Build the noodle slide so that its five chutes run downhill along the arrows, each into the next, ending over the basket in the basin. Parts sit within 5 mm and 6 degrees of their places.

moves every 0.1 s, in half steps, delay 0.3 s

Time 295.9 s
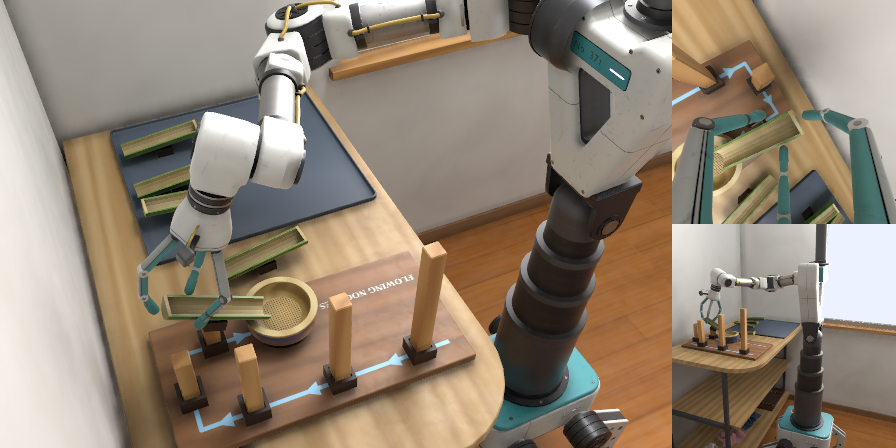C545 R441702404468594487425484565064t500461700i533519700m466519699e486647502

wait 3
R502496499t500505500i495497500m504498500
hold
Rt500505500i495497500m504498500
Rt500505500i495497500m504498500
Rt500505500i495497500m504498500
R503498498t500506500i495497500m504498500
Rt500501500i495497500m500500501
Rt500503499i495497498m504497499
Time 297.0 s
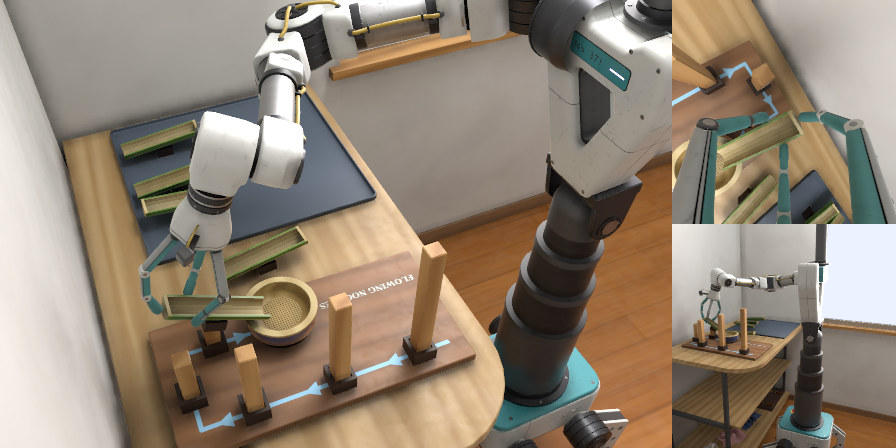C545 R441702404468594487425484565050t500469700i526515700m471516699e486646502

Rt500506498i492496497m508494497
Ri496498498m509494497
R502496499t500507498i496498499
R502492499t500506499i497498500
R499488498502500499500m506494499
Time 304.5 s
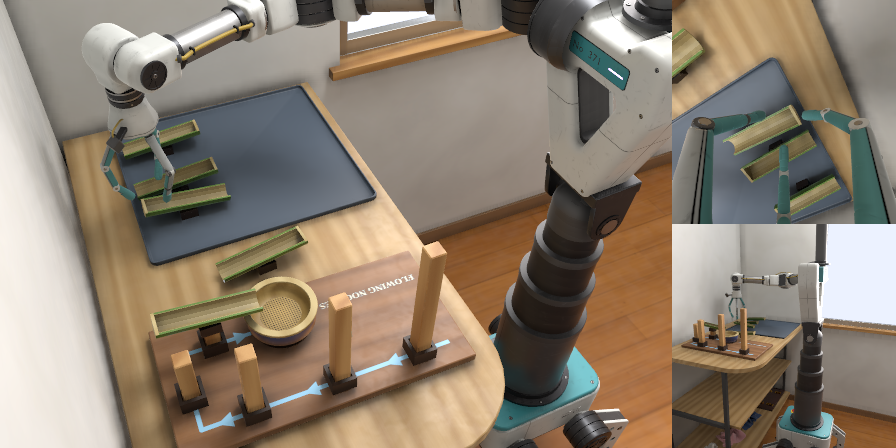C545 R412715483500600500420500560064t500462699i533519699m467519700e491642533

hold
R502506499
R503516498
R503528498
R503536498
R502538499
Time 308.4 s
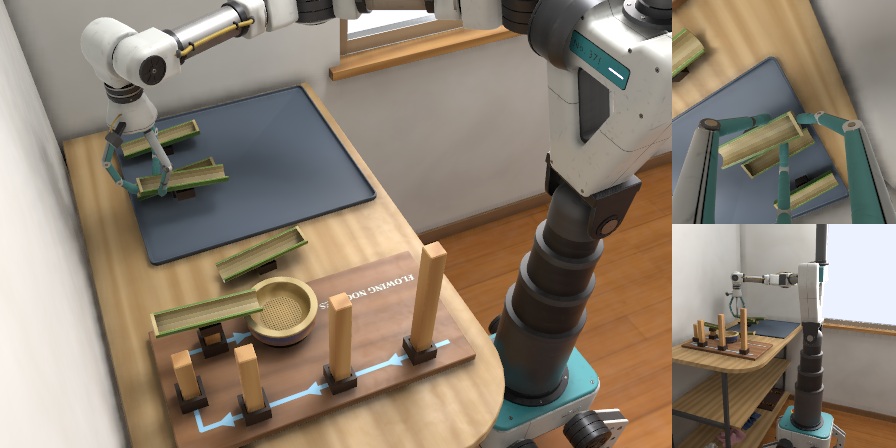C545 R412712484500600500420500560045t500471699i524514699m474515700e491641533

R505490490
R509482477
R519468445500494500500
R530456417500486500500i498499500
R538452393500472500500e483484454
R542452383500462500500e483484447
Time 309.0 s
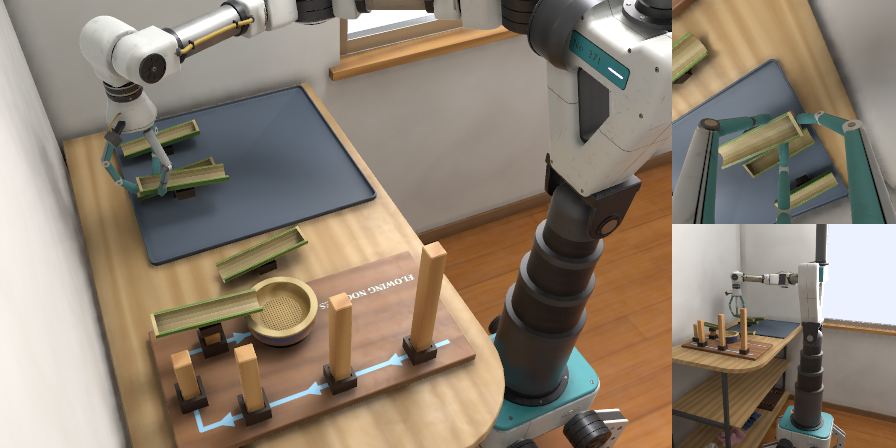C545 R413710481500600500420500560045t500471699i524514699m474515700e490641532

R542454380502454499500e483480440
R540456381502450499500
R542460380502448499500
R540460381500446500500
R542462380500446500500
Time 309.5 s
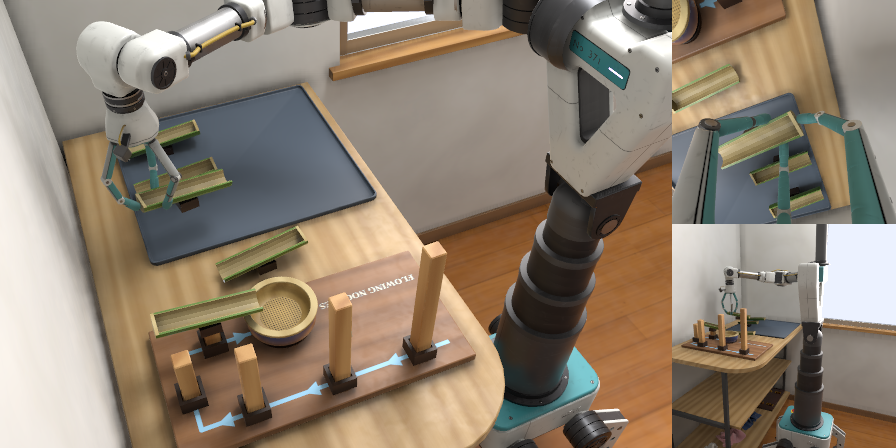C545 R420702459500600500408500539045t500471699i524514699m474515700e487637522

R542462380500448500500
R542466380500448500500e491482416
R542468380500448500500e493482412
R542470380500448500500e497478410
R542470380500448500500
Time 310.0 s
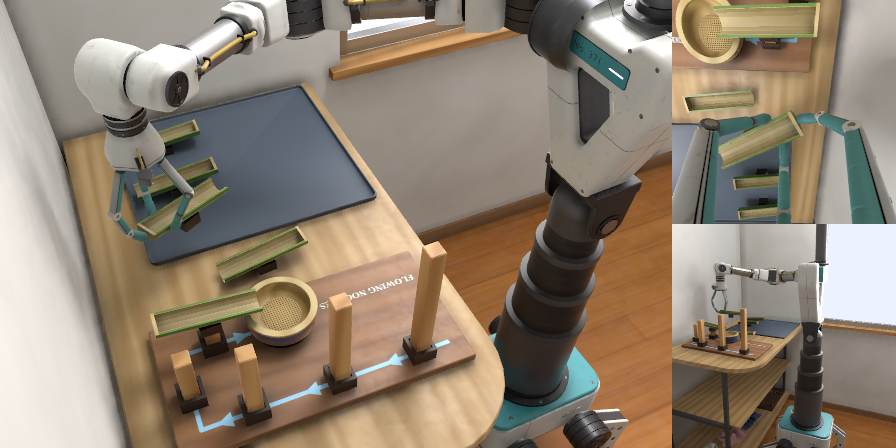C545 R427695436500600501400500504045t500471699i524514699m474515700e484635507

R542472380500448500500
R542472380500448500500
R542474380500448500500
R544478379501448502500
R543480378501448502500
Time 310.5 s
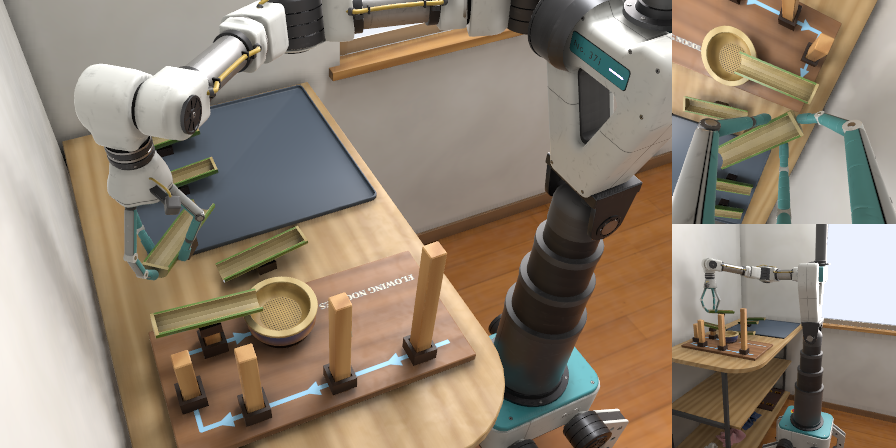C545 R435689413500600501405500469045t500471699i524514699m474515700e484631489

R543484378501448502500e534476383
R541488379501448502500e542476380
R542494383501450502500e549478381
R540502391498456501500e551486384
R536510401498464501500e556492391
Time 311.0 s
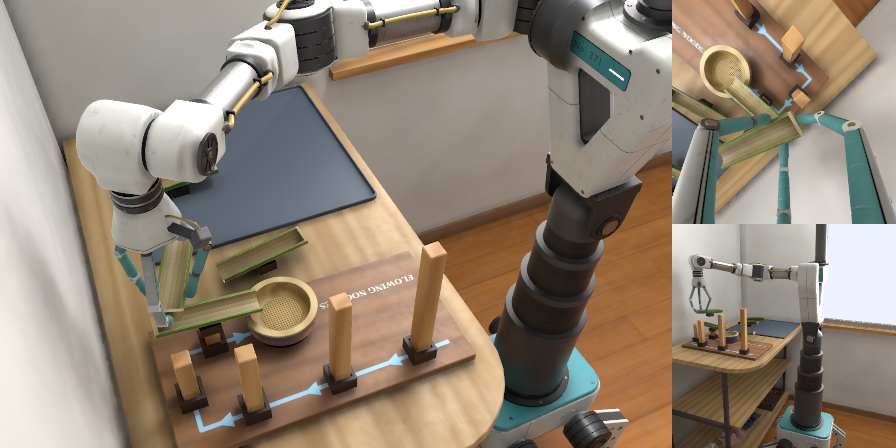C545 R442686389500600502422501438045t500471699i524514699m474515700e490627467

R530520421498476501500
R523524443i499498500
R513520465501494502500
R508512483
R506506494
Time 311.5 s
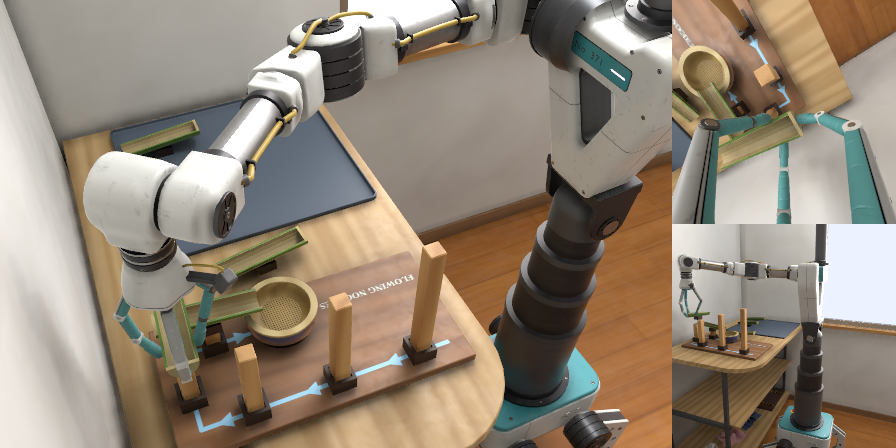C545 R448689371499600501438500422045t500471699i524514699m474515699e499625448

hold
hold
hold
hold
hold
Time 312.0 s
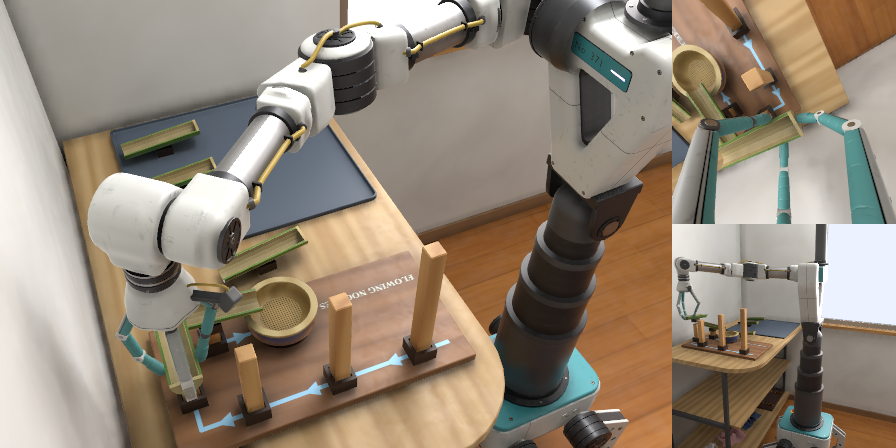C545 R449691368499600502439500421045t500471699i525514699m474515699e502626444

hold
R507498503
hold
hold
R506498501
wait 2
R506500501
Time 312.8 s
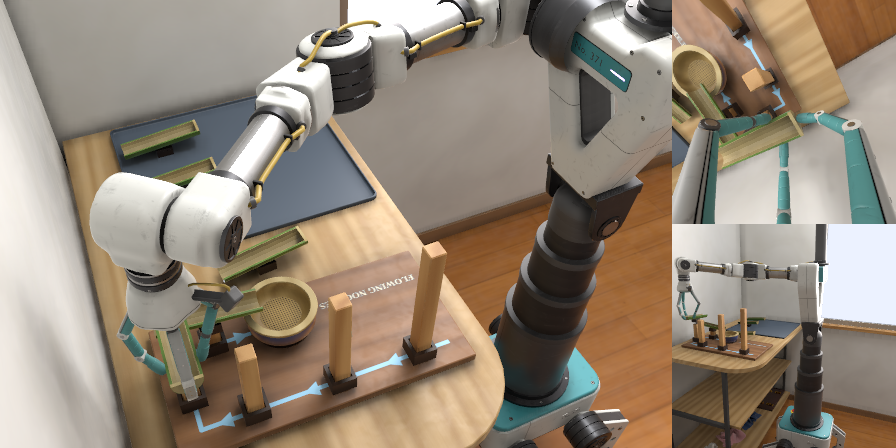C545 R449691369499600502439500421045t500471699i525514699m474515699e501626445

R506504501i497499499m506493498
R506510501
R504514502
R503518501
R503518501
R504520500
R504520500
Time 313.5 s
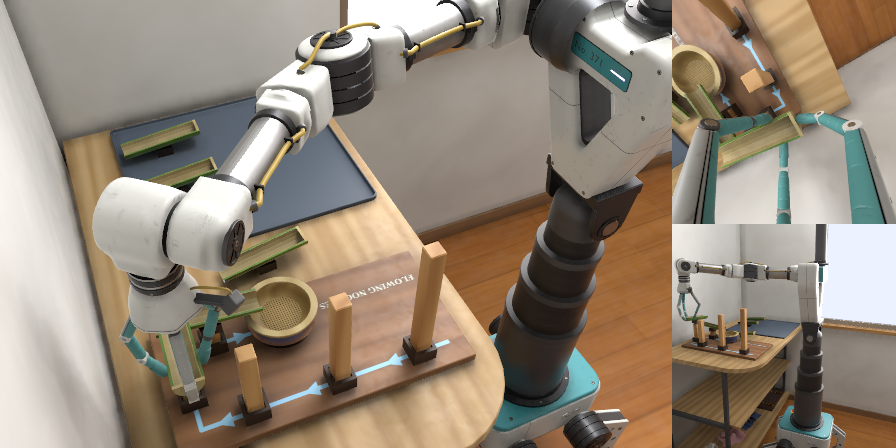C545 R449693369499600502439501421045t500471699i524514699m474514699e501627445

R506518501
R504514502
hold
hold
hold
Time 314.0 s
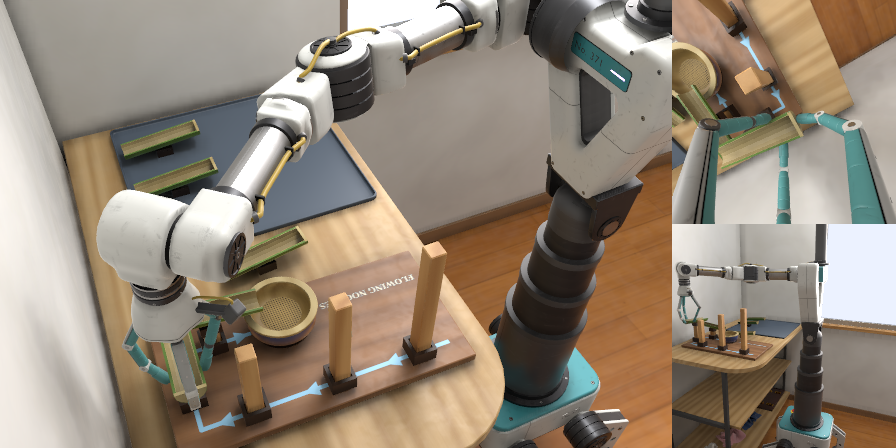C545 R449697369499600502439501421045t500471699i524514699m474514699e501630445

Rt500504500i499499500m505495499
Rt500501500m502498500
Rt500499500i501500500m499500500
R504498500i501501500m499501500
Rt500498500i502502500m498501500
Rt500498500i502502500m498501500
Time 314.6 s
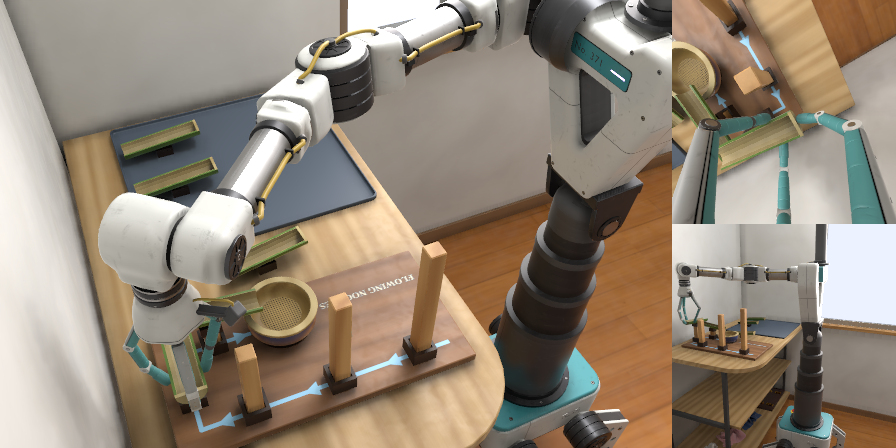C545 R449698369499600502439500421046t500470699i525514699m474515700e501630446

Rt500497500i502501500m498501500
Rt500499500i502501500m498501500
Rt500499500i502501500
Ri502501500
Rt500499500
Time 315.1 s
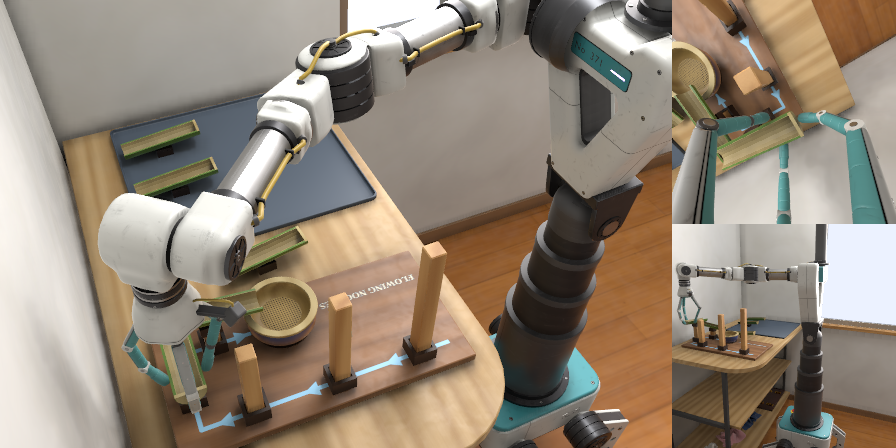C545 R449698369499600502439500421054t500467699i528516699m471517700e501630445

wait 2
R503492501t500496501i504502501m496502500
R503486501
R506470501t500496500
R505456504
R502446522
R497446547
R487456584498502501500e440490603
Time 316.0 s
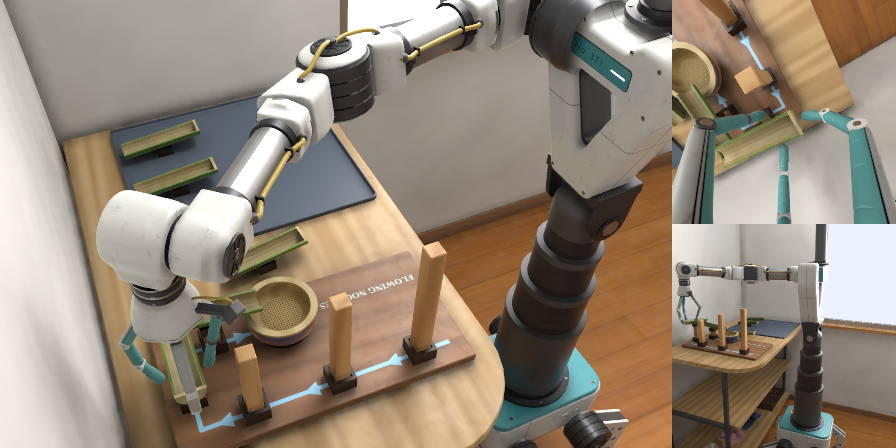C545 R449696369499600502439500421063t500462700i533519700m467519700e501628445

R482470616498506501500
R479484637500510500500
R480496646500512500500
R479502644499512498500
R479506644499512498500e470516643
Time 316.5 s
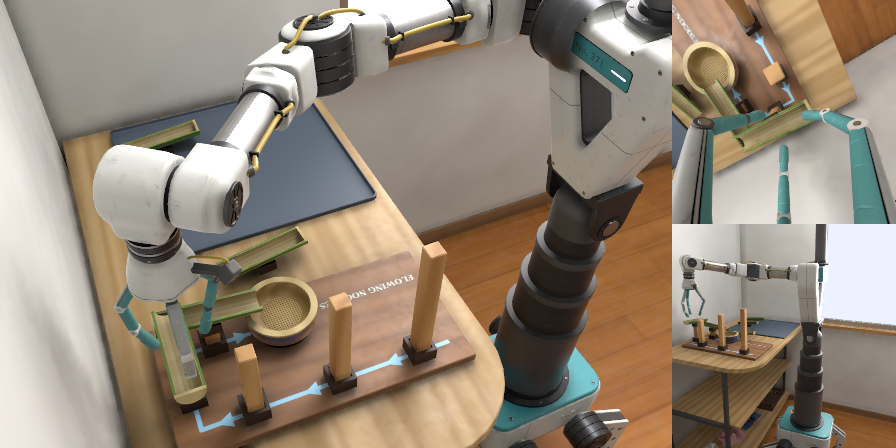C545 R447687381498600501437499422064t500461699i533519700m467519700e490627465

R477510645501512497500
R477510645502514499500
R479514644502514499500
R479514644502514499500
R479516644502514499500
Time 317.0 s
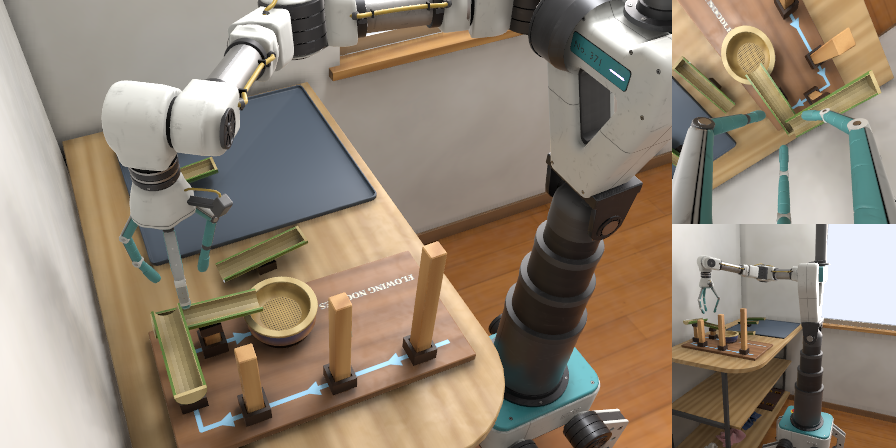C545 R442688410498600500431499427064t500461699i533519700m467519700e484631494

R477516645500514500500e514512619
R477520645500514500500e521508617
R477520645500514500500e526506614
R477520643500512500500e530508607
R477522643500512500500e531506601
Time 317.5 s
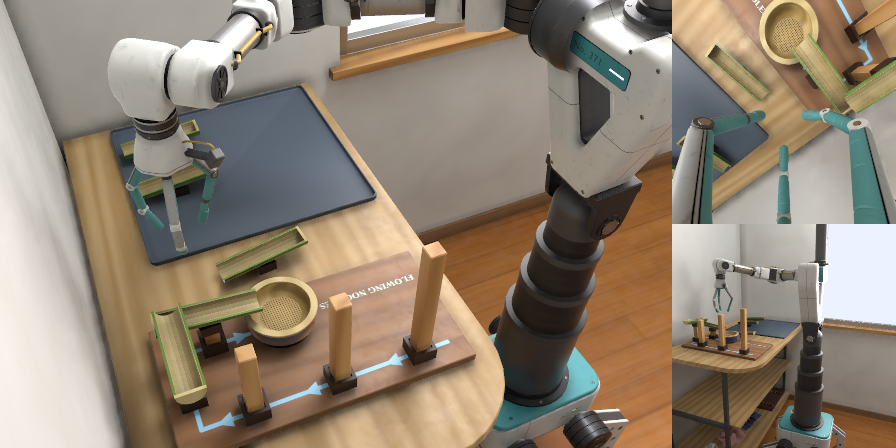C545 R437692439498600501425499434064t500461699i533519700m467519700e486634519

R477522643500514500500
R477522643502514499500
R477522643500514500500
R477524643500514500500
R477526643500514500500
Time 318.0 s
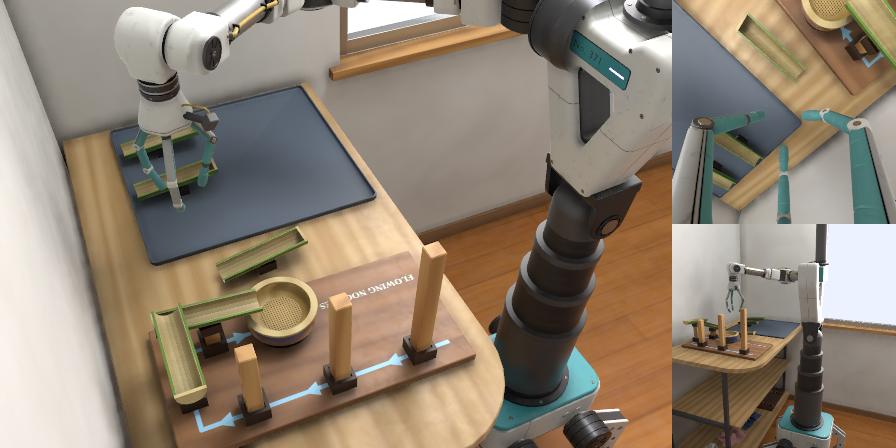C545 R432697467498600500419499441064t500461699i533519700m467519700e492635539

R476526644500514500500
R477526643500512500500e539496561
R477528643500512500500
R477528643500514500500
R477530643500514500500
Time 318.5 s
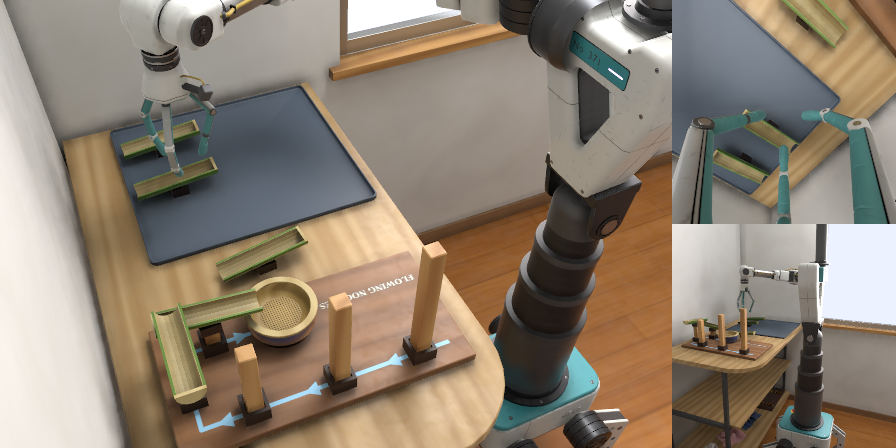C545 R427702495499600500414499449064t500461699i533519700m467519700e501636554

R478532640500514500500
R479532634500512500500
R481530622501510502500
R484528608
R487524584503504501500
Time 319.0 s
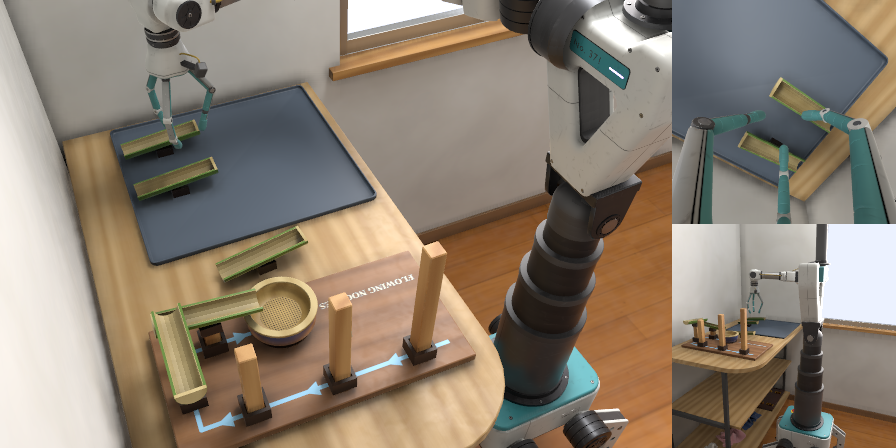C545 R422708523500600500410499457064t500461699i533519700m467519700e507635563

R492522562
R496514538
R499508520
hold
hold
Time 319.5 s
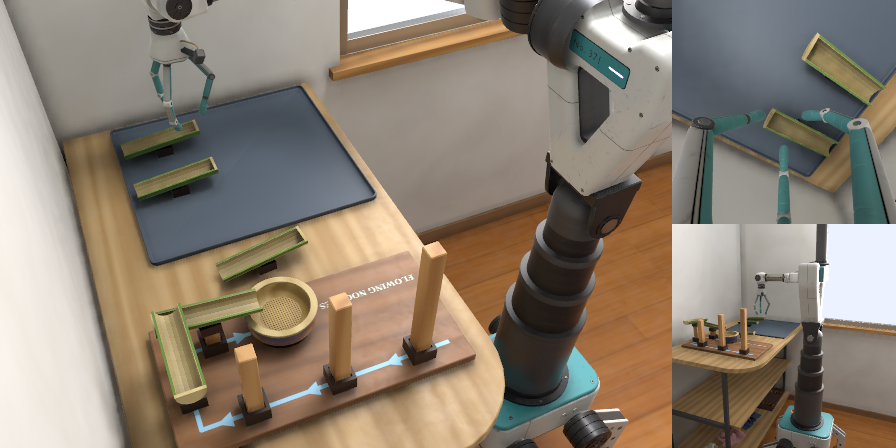C545 R419714542500600500408500461064t500461699i533519700m467519700e509637564

hold
hold
hold
hold
R502496496
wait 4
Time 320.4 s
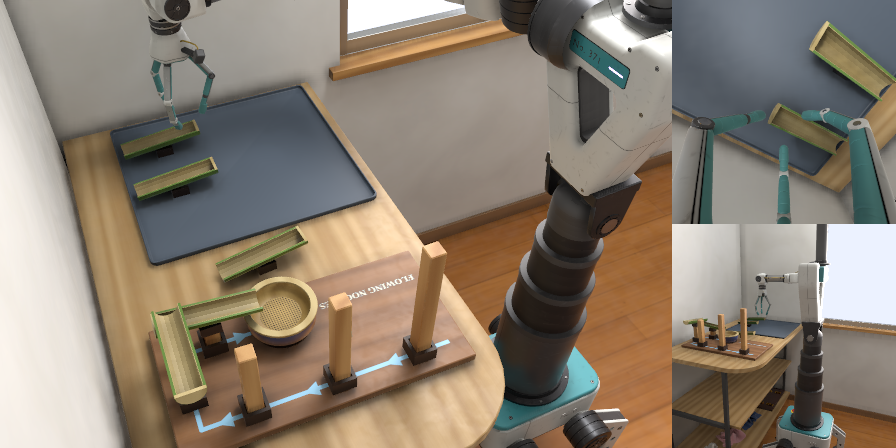C545 R418715543500600501408500461064t500461699i533519700m467519700e509637564

R503506498
R502516496497500499500
R502528496e491508489
R502534496e491508489
R503538498
R503536498
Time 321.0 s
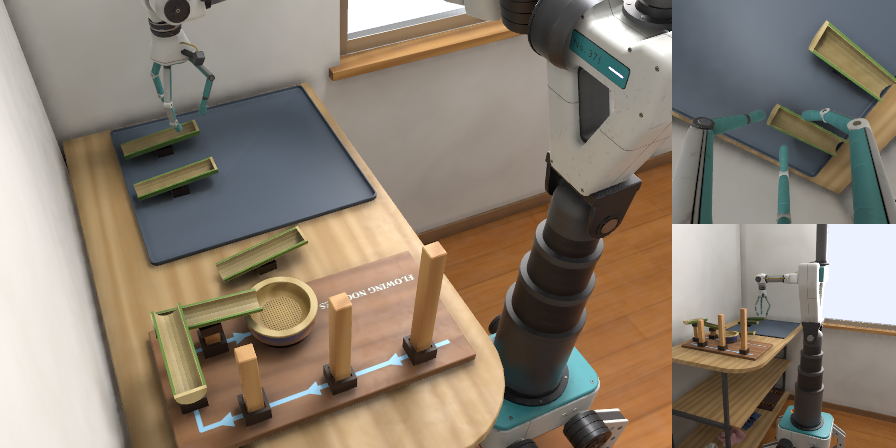C545 R418718543500600500408500461064t500461699i533519700m467519700e509637564

R504528500
R503518498
hold
R503502498
hold
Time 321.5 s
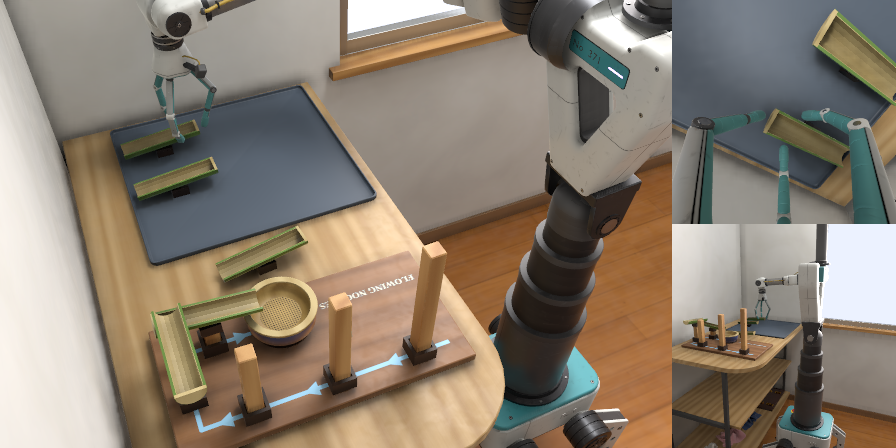C545 R418724543500600499408500461064t500461699i533519700m467519700e508639563

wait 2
Rt500503500i497498500m503499500
Rt500505500i495497500m505498500
Rt500505500
Rt500505500i495497500m505497500
Rt500505500i495497500m504497500
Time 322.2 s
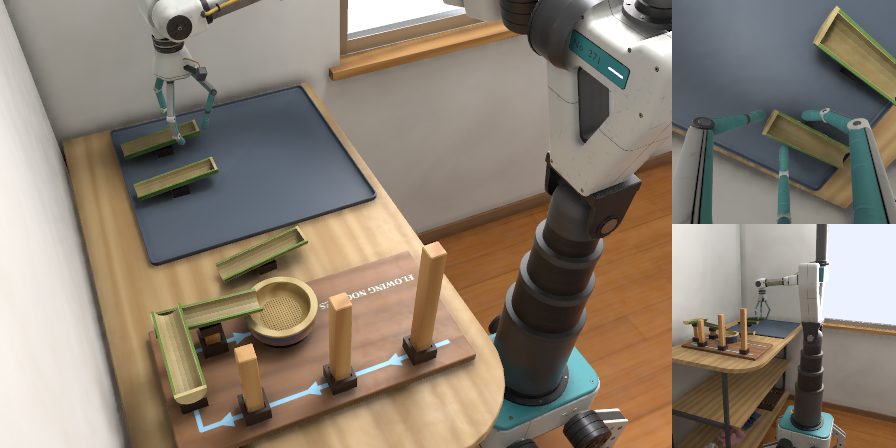C545 R418725543500600499408500461061t500463699i531518700m468518700e508639563

Rt500505500i495497500m505497500
Rt500501500i498499499m501499500
Rt500503499i493496498m507497498
R503494498t500504498i491496497m508496497
R503488498t500505499i492496498
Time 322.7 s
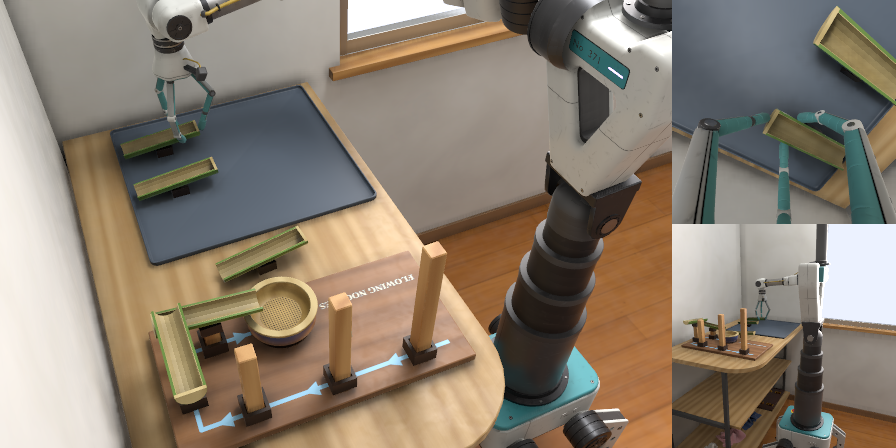C545 R418725543500600499408500461048t500470700i526515700m473515700e508639563

R503478498m507497498
R503460498t500503500i492497498
R503444498
R502432499i491497498m508498499
R504432500
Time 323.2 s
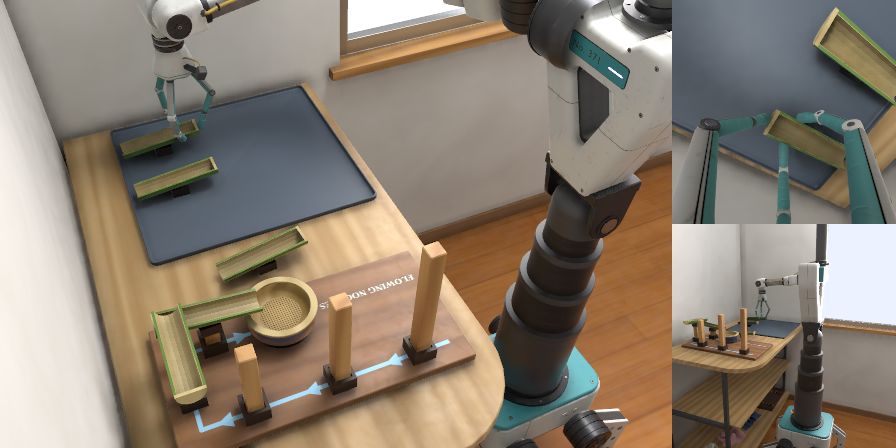C545 R418724543500600499408500461045t500471699i525514700m474514699e509638564

R504446500
R503462498
hold
R502490499
Ri491498498
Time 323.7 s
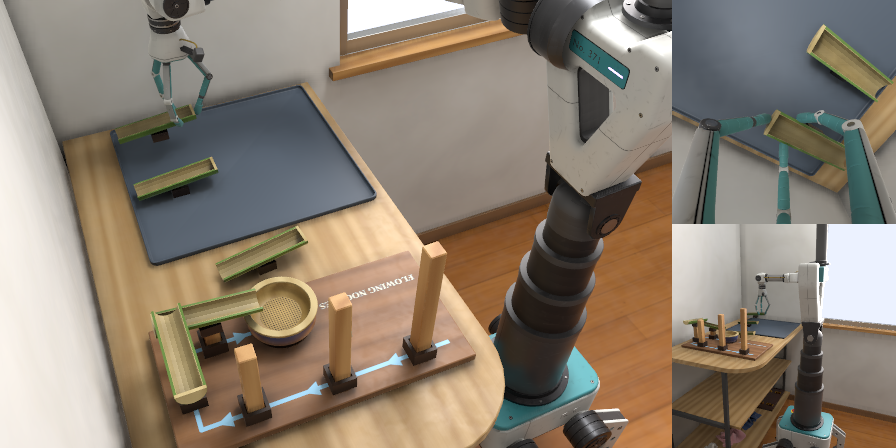C545 R418713543500600499408500461045t500471699i525514699m474514699e509636565

hold
Rm509498498
Ri492497498m509499498
R503494498
R508490490m508499498
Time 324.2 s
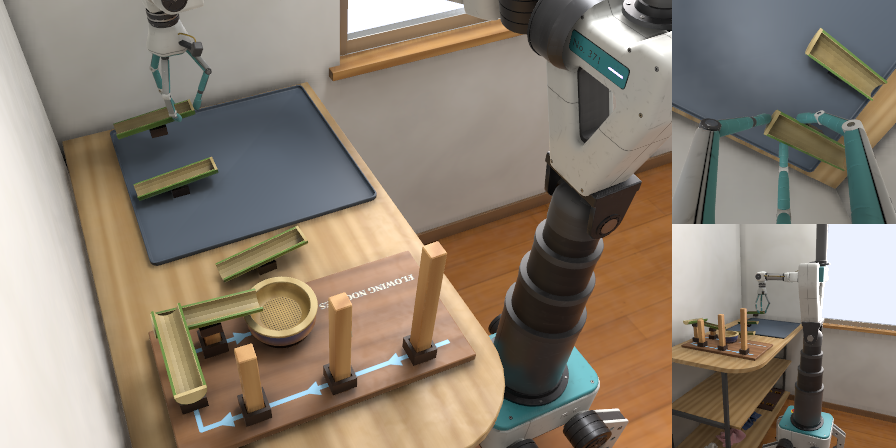C545 R418711543500600499408500461045t500471699i525514699m474515699e509635564

R512484478m508498498
R524472449i491498498
R535460418
R546452390e496490498
R552450374e494490494
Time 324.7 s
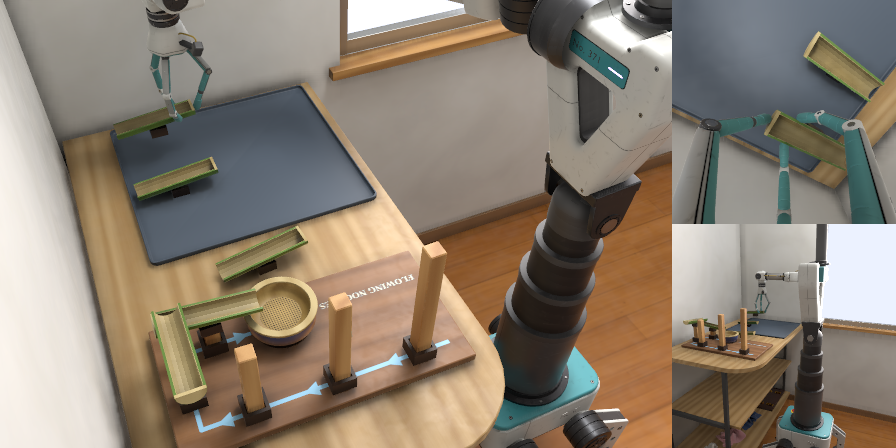C545 R419710540500600499408500461045t500472699i525514699m474515699e509635565

R555452367e487490487
R557454366e484494482
R557454366t500501499e480496477
R557456366e472496468
R558456365500502500500t500501500
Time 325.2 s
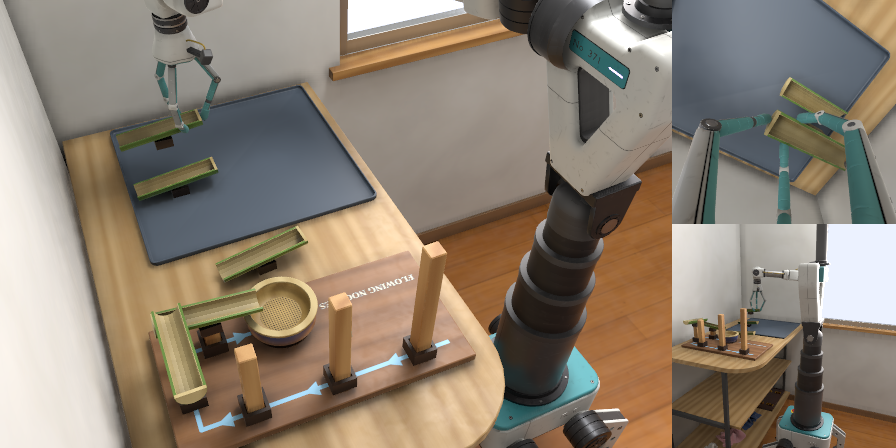C545 R428701517500600500408499461045t500472699i525514699m474515699e508633564

R557458363
R557460363
R557460363
R557460363i491498498
R557462363e457496430
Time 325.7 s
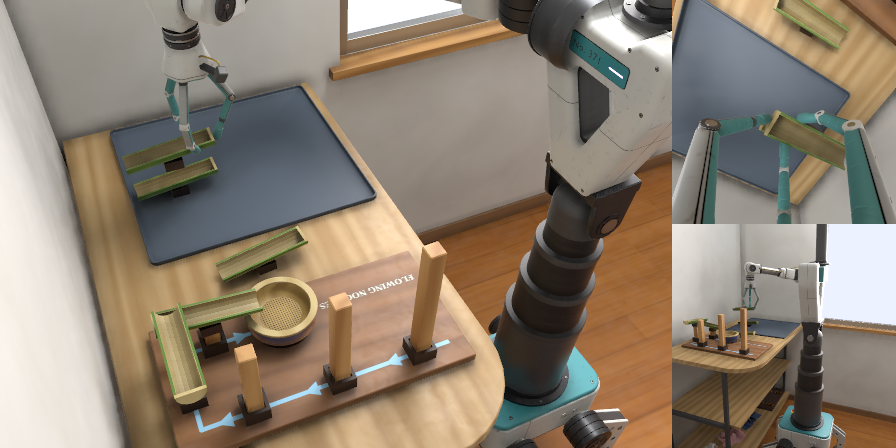C545 R439694491499600500408500462046t500471699i525514699m474515699e502633557

R557462363e458490427
R557464363499500498500
R559464362
R557466363
R559466362e465486404
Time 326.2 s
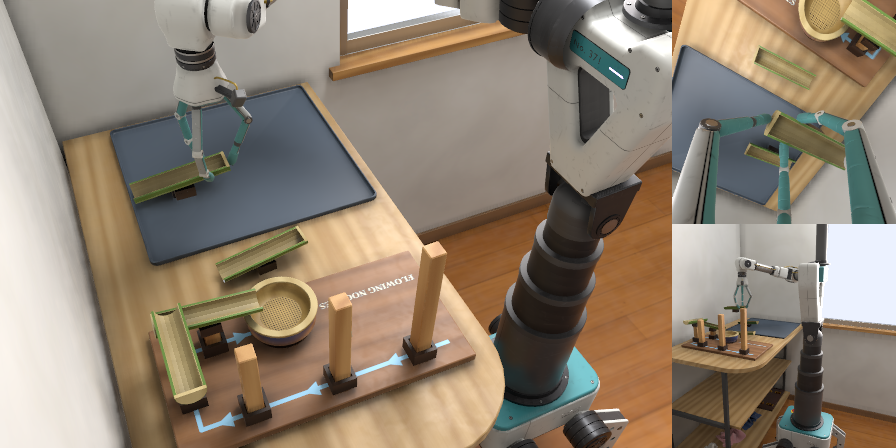C545 R449687464500600500408500462046t500471699i525514699m474515699e494631543

R559468362e469466403
R559470362e473458399
R559472362e477464394
R558474361e482476390
R556476362
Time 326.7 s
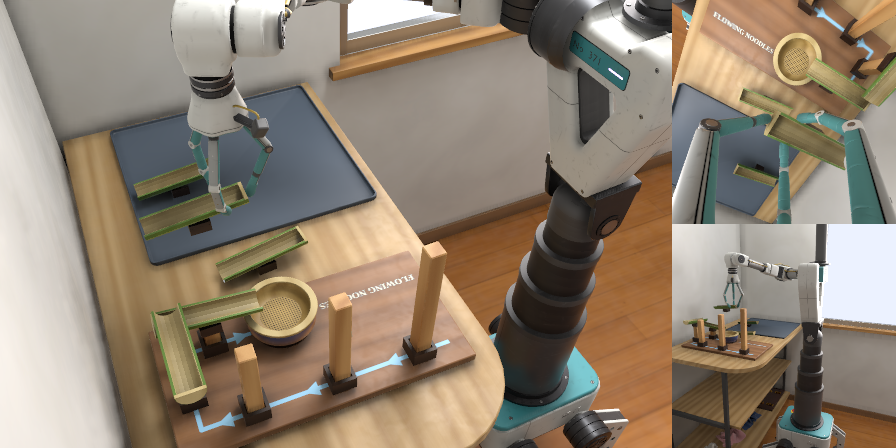C545 R460681437500600500408500462046t500471699i525514699m474515699e486627523

R558478361
R559480362
R559486362
R557492366
R553500378498502501500e515492390
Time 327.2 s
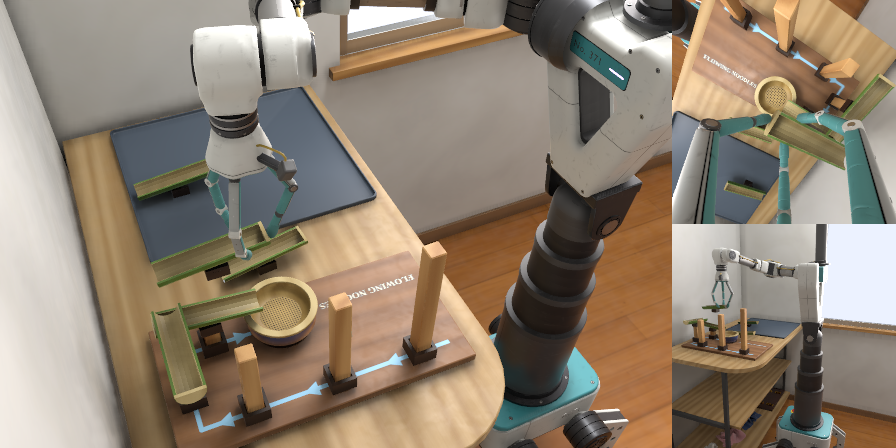C545 R471677410501600500408500462046t500471699i525514699m474515699e484623499

R546506394
R535512418
R526516441
R517516463
R510512482
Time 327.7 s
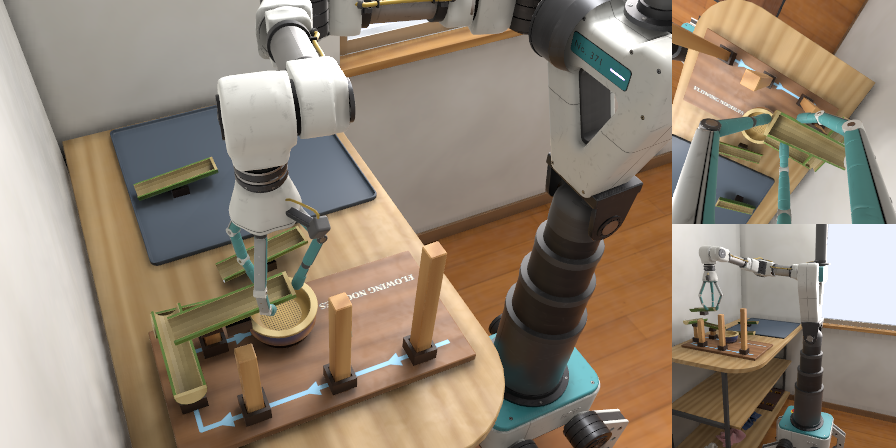C545 R480677387500600500407500462046t500471699i525514699m474515699e486621478

R507506493
hold
hold
hold
hold
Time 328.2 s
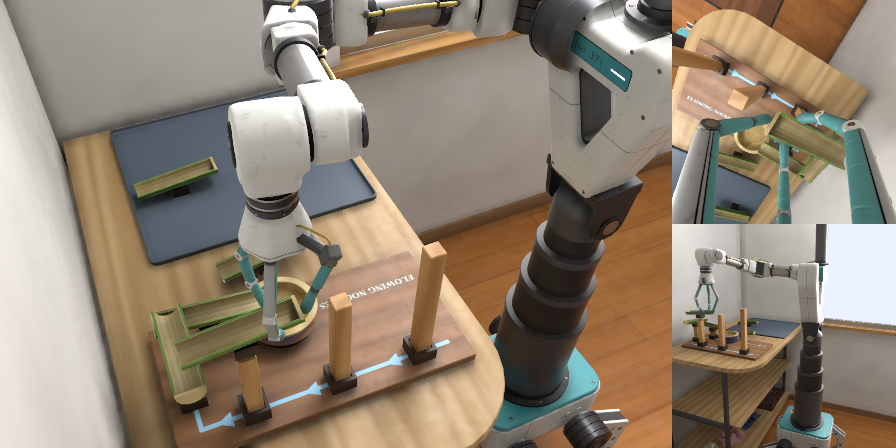C545 R482679383500600499407500462046t500471699i525514699m474515699e487623474

hold
R502498499
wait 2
R503502501501500502500
R503506501502498503500
R503512501
R503514498
R503518498
R503518498
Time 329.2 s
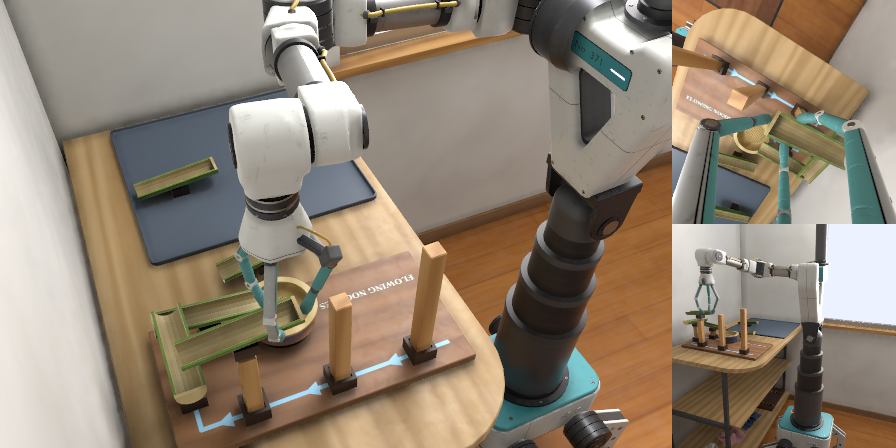C545 R482680383500600500407499462046t500471699i525514699m474515699e487623474

R504520500
R503520501
R503518501
R502514499
hold
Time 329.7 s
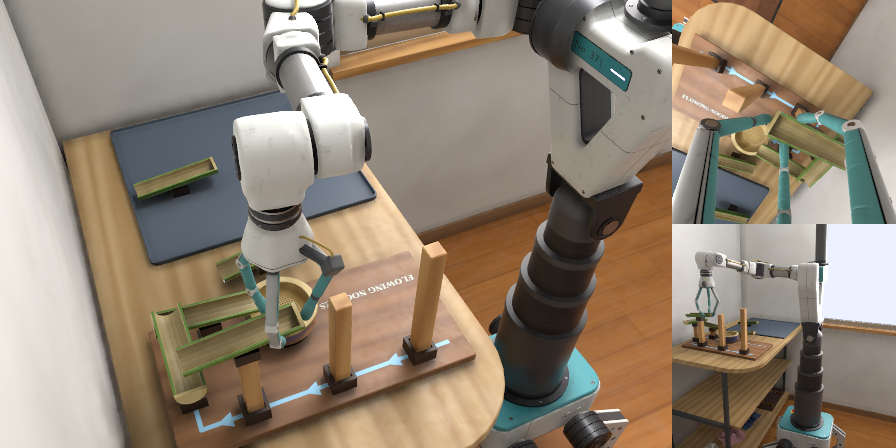C545 R482684383499600500408499462046t500471699i525514699m474515699e487625474

hold
Ri491499498
hold
hold
Rt500501500i496499499m504499499
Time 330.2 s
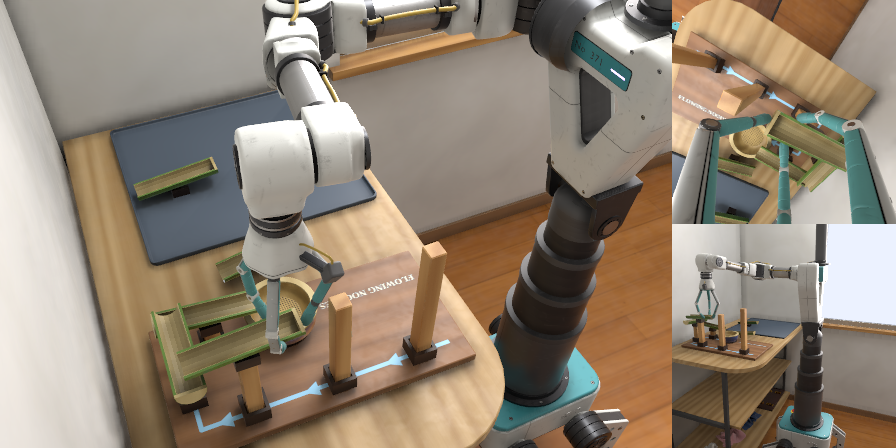C545 R482686383499600500408499462046t500471699i525514699m474515699e487626474

Rt500499500i500499500m501500500
Ri501500500m499501500
Rt500498500i501501500m499501500
Rt500498500i502502500m498501500
Rt500497500i502502500m498502500
Ri503502500m498501500
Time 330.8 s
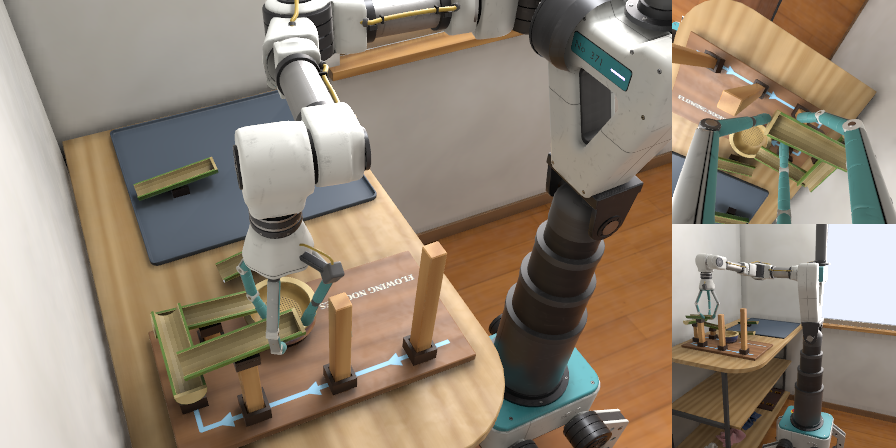C545 R482686383499600500408499462048t500470699i527514699m473516699e487626474

Rt500498500
hold
Rt500499500
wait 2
R504494500t500495500i503502500m496502500
R504486500
R504472500i503502500
R501456502
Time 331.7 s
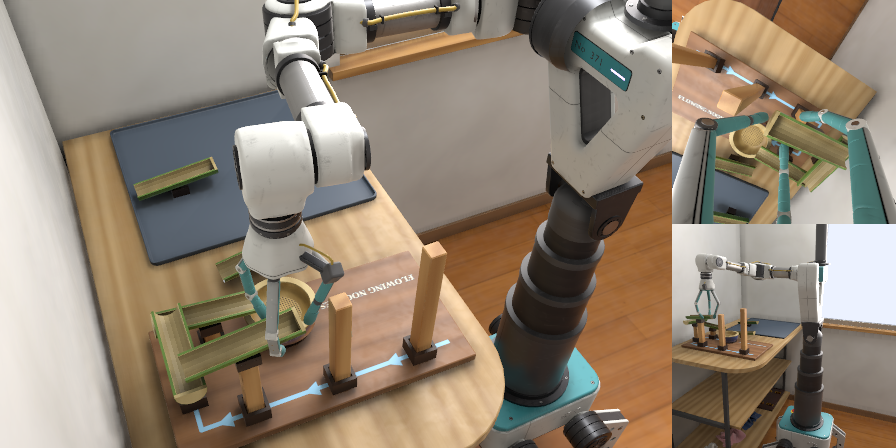C545 R482686383499600500408499462055t500466699i530517699m471517699e487626474

R495448518
R485448540
R473462577e484482575
R461480606
R454500625
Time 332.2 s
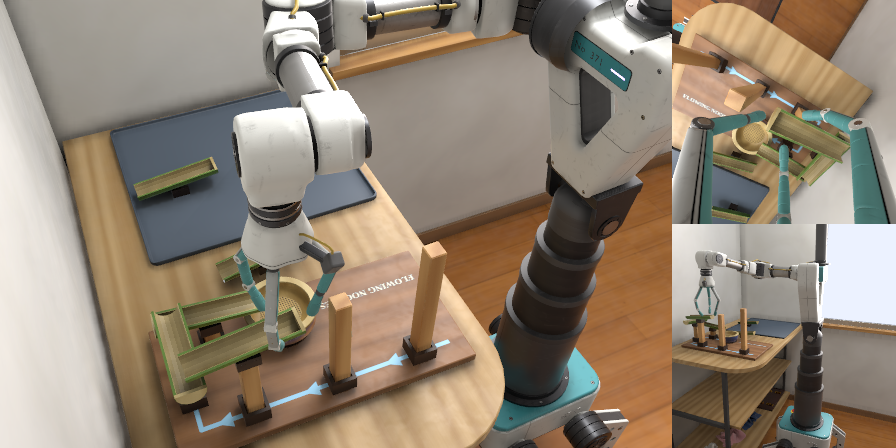C545 R481680384499600500408499462064t500462699i533519699m467519699e487623476

R452512633
R450522634
R450526634
R449528632e507518626
R451532631
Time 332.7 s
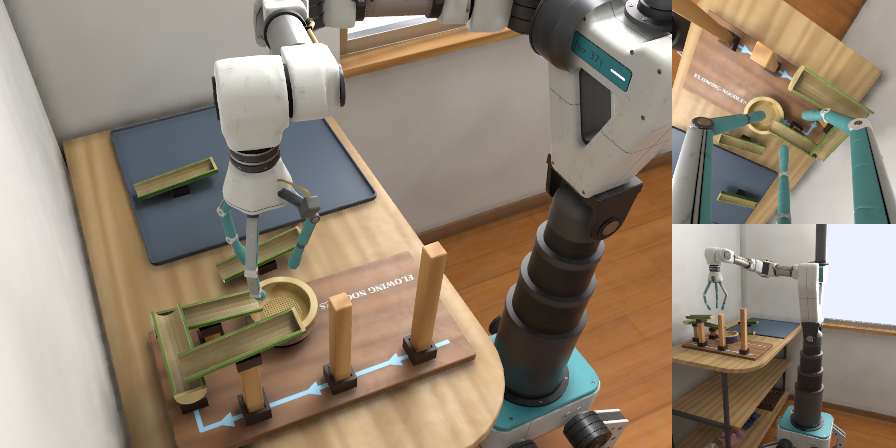C545 R473678405499600500408499462064t500462699i533519699m467519699e484624498

R451534631
R452536633
R451536631500500500500
R451538631
R453538630
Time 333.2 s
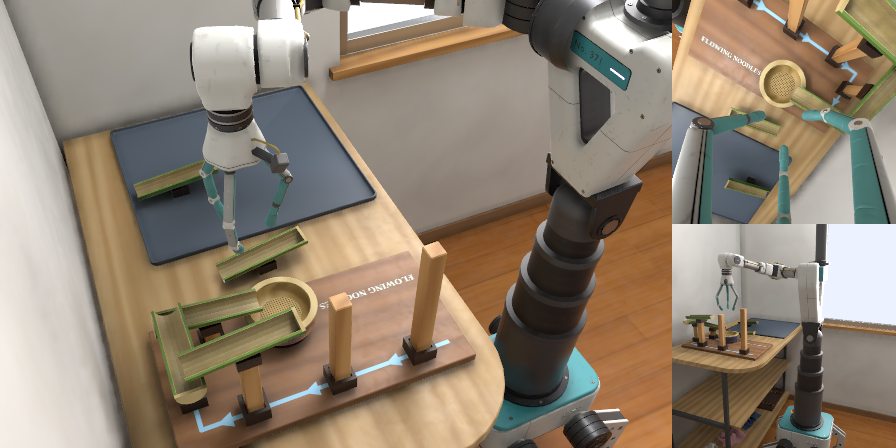C545 R463685431499600500408499462064t500462699i533519699m467519699e486628522

R453540630e540514596
R453542630e542508592
R453544630
R453544630
R452544628
